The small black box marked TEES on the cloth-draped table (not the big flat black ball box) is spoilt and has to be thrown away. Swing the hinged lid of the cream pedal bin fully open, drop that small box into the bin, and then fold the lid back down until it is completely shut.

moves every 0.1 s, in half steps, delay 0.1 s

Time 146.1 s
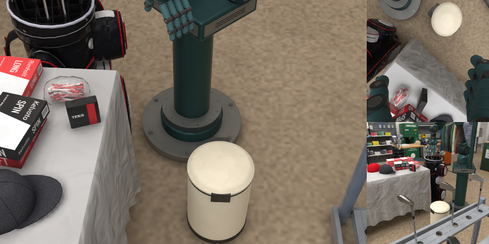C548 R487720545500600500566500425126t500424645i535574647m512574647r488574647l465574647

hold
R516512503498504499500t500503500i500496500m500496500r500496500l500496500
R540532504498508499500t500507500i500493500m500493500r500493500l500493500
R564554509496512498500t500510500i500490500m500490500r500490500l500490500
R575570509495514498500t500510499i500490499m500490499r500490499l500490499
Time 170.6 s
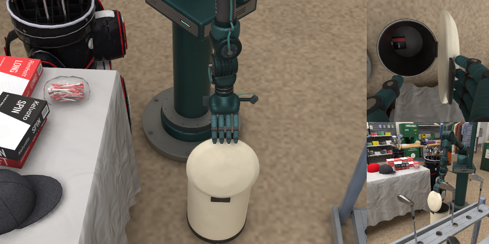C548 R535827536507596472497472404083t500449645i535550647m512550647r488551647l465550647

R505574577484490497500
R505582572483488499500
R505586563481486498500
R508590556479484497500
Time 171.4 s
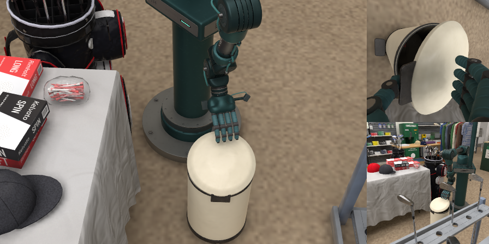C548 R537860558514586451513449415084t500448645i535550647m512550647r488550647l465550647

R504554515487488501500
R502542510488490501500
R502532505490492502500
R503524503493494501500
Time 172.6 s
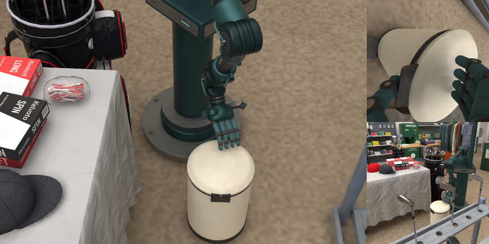C548 R539876562519579442524439425086t500446644i535550647m512550647r488550647l465550647

R501506498
R501506498t500503500
R501506498
R500504500
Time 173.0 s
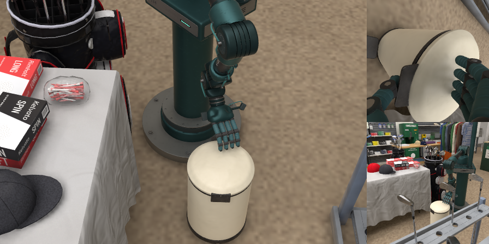C548 R539877562519579442524439425085t500447644i535550647m512550647r488550647l465550647

hold
hold
hold
R502500516502498501500t500499500i500503500m500503500r500503500l500503500
R503500534505496502500
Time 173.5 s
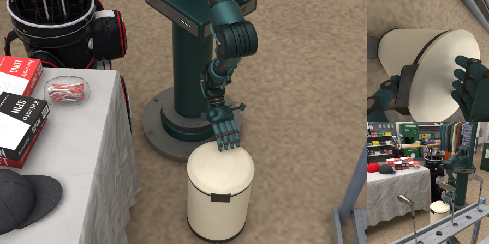C548 R539877562519579442524439425085t500447644i535550647m512550647r488551647l465550647

R503496552509494504500r500502500
R501484557513494506500t500498500
R501454546516494507500
R501424527522496510500
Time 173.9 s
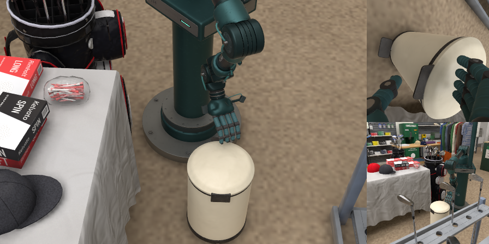C548 R539873573519585450530447421088t500446644i535553647m512553647r488553647l465553647

R503406512525498509500
R501402507525500509500
R500406504523500508500
R501412503522500510500
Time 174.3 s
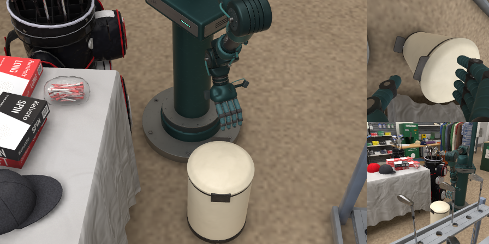C548 R539857575514592463533460414089t500445644i535553647m512553647r488553647l465553647

R501426503518500508500
R502444501515500506500
R502468501
hold
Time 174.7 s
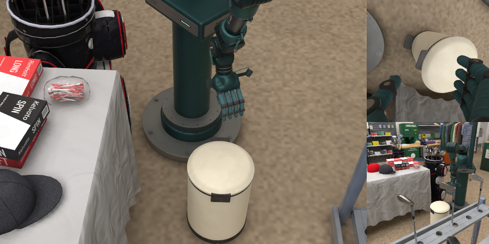C548 R540842576510596474535472411089t500445644i535553647m512553647r488553647l465553647

hold
hold
hold
hold
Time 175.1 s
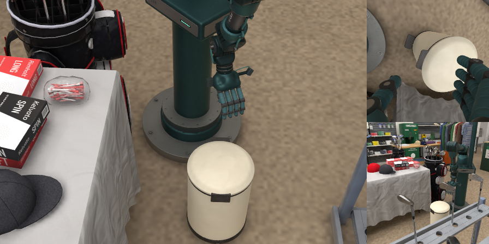C548 R540842576510596474535472410089t500445644i535553647m512553647r488553647l465553647

hold
hold
hold
hold
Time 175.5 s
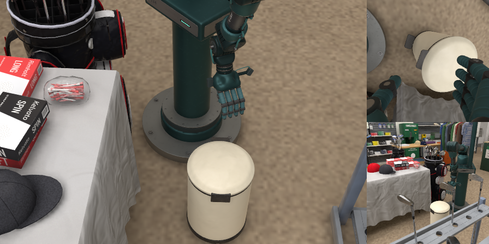C548 R540842576510596474535472410089t500445644i535553647m512553647r488553647l465553647

done
